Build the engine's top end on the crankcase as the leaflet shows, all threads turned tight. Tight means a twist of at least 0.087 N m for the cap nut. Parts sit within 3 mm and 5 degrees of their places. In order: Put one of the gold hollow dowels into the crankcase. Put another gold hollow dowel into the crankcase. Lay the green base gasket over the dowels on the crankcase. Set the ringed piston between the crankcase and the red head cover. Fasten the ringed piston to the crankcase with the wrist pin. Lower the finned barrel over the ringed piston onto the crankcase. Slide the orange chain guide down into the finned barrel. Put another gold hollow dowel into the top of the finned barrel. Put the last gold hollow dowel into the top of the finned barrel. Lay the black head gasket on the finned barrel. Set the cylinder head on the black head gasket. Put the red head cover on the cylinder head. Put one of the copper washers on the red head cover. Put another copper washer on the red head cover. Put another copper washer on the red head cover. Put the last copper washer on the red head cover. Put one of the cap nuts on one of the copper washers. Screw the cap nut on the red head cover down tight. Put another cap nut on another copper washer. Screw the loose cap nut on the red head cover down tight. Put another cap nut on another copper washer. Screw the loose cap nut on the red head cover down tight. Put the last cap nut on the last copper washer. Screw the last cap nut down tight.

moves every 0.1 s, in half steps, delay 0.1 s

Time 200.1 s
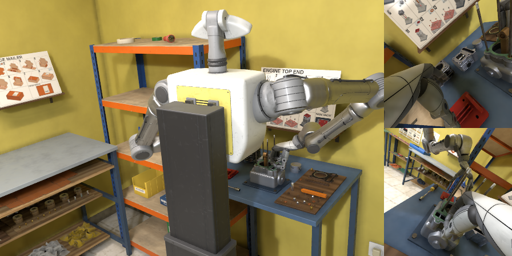C519 R581684631477597503424480562000t519544622i520557624m507548572r490545564e656586562 L530679675500600500423500436104t509510633i525388635m506387635r489387631e427650638

Rt499496500i499505500r500499506
Rt499494500i499506500m500497505r500499506
Rm499498505r500499505
hold
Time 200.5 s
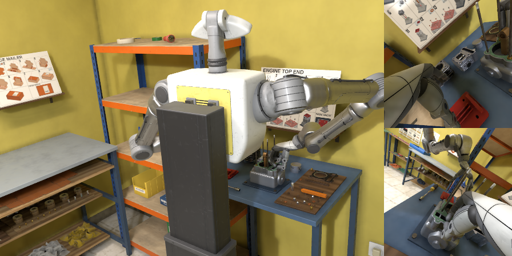C519 R581684631477597503424480562000t518539622i519562624m507545577r490544570e656586562 L530679675500600500423500436104t509510633i525388635m506387635r489387631e427650638

R499494497
R499484497m500501502
R499470497
R499458497
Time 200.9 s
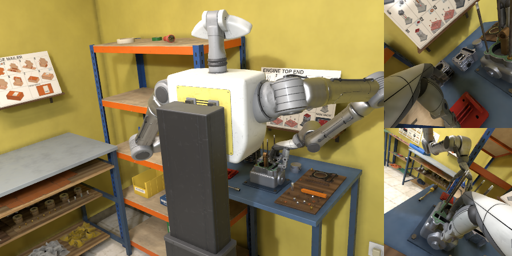C519 R581681631477597503424480562000t518538622i519564624m507546579r490543571e656583561 L530679675500600500423500436104t509510633i525388635m506387635r489387631e427650638

R497446497m500501501
R499430497r499501500
R499420497
R498416499500500500500
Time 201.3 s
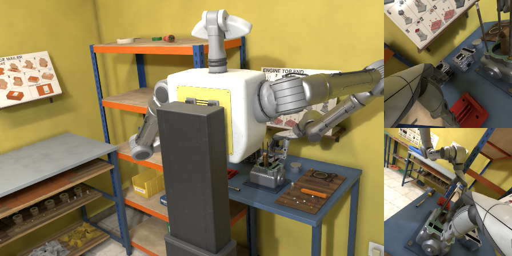C519 R581666630477597503424480563001t518538622i519564624m507546580r489544571e657570560 L530679675500600500423500436104t509510633i525388635m506387635r489387631e427650638

R498416499
R498418499
R499432497
R497452497r501500500
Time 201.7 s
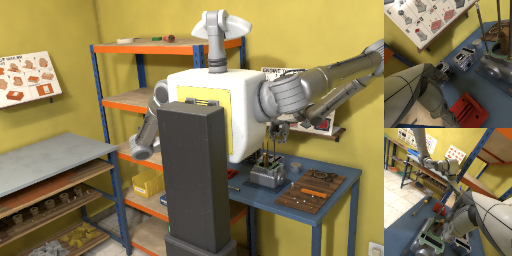C519 R581649630478597504424480562001t518538622i519564624m507546580r489544571e655553559 L530679675500600500423500436104t509510633i525388635m506387635r489387631e427650638

R499472497
R501486498
R501494498
hold
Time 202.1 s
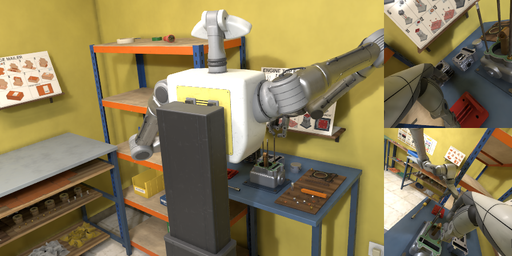C519 R581645631478597503424480563001t518538622i519564624m507546580r490544571e654548559 L530679675500600500423500436104t509510633i525388635m506387635r489387631e427650638

R499498497
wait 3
Rt499496504i500505505m500500505r500499501
Rt496483511i498521512m499502521r499498514
Rt493466512i503537512m498524545r498508540
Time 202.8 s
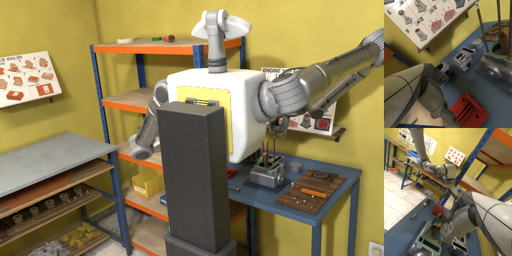C519 R581645631478597503424480562009t516534627i518571630m507546587r489542574e654548559 L530679675500600500423500436104t509510633i525388635m506387635r489387631e427650638

Rt493459507i505540505m499557549r498548557
Rt495467500i506527499m499555532r498567545
Ri505513497m502537510r500559519
Ri503504499m501519500r502529501
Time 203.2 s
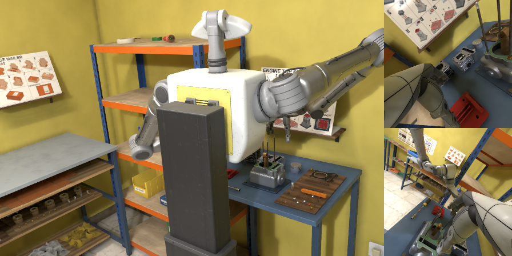C519 R581645631478597503424480562098t509492634i524611635m505602635r487603633e654548559 L530679675500600500423500436104t509510633i525388635m506387635r489387631e427650638

Rm501511500r502511498
hold
hold
R511490491501508498500t501506501i500494501m500494500r500496500
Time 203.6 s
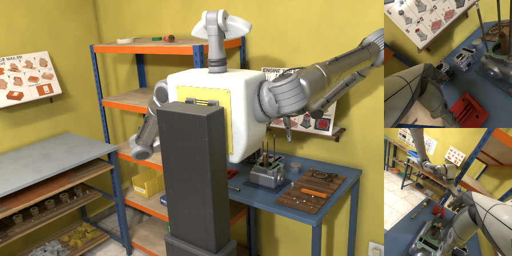C519 R581645631478597503424480562104t509490633i525612635m506612635r489613631e654548559 L530679675500600500423500436104t509510633i525388635m506387635r489387631e427650638

R526480483499516496500t501509501i500490501m500491500r500492500
R540480479499524496500t502512500i500488500m500488500r500489500
R548486482497530495500t502511500i500489500m500489500r500489500
R549514497496534492500t502510500i500490500m500489500r500489500
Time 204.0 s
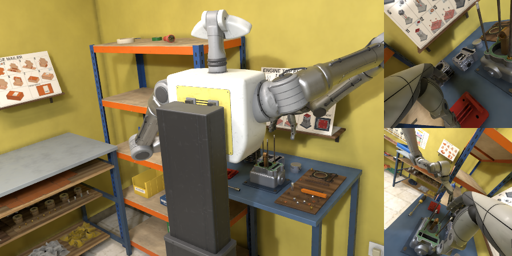C519 R589642628482598506436484575081t511503634i525599635m506600635r489602631e658549546 L530679675500600500423500436104t509510633i525388635m506387635r489387631e427650638

R548542515496536492500t501505500i500495500m500495500r500495500
R544558527498536493500t501505500i500496500m500495500r500495500
R543564531498536493500t500504500m500499500r500496500
R541566530496536492500t500501500r500499500
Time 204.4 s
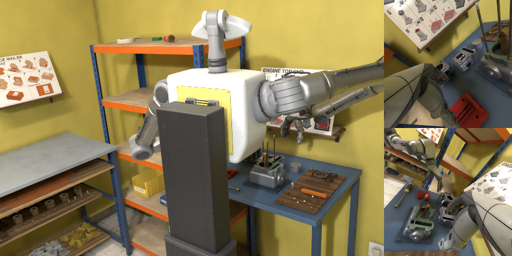C519 R600653633488599506458489590067t512510634i525593636m506593635r489594631e662568542 L530679675500600500423500436104t509510633i525388635m506387635r489387631e427650638

R541564528496536492500t500501500m500499500r500498500
R541564530498536493500
R543566531496538492500
R541568530496538494500
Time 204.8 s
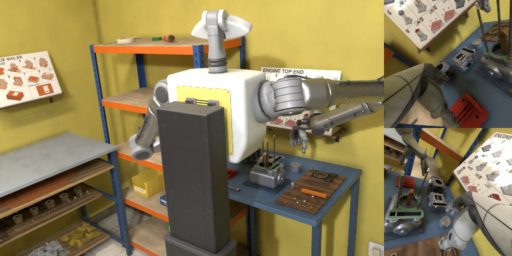C519 R610668640495600504484495599066t512510634i525592636m506592635r489592631e662585543 L530679675500600500423500436104t509510633i525388635m506387635r489387631e427650638

R540566532496536494500
R539562529496534494500
R535556528496532494500
R525542521497524495500
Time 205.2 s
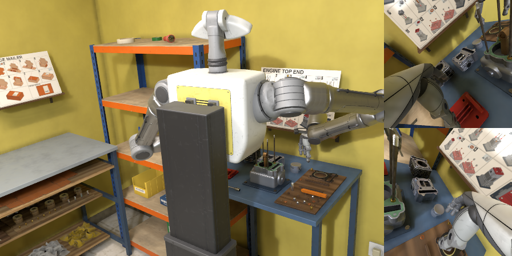C519 R619681646498600501510500599066t512510634i525592636m506592635r489592631e658598548 L530679675500600500423500436104t509510633i525388635m506387635r489387631e427650638

R515526511499514497500e488524517
R507512504501506498500e494508513
R502506501501504498500
R500502500
